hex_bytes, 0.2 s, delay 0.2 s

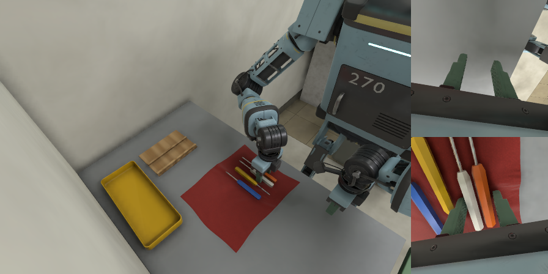R 167 758 482, 0 100 0, 73 0 68, 42. L 341 683 322, 0 100 0, 73 0 68, 40. Base. Camera 772, -4 74 67, 100 6 0

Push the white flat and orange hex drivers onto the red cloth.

8068327098097FD7F1A4488592183F7FE80177BA33800800800
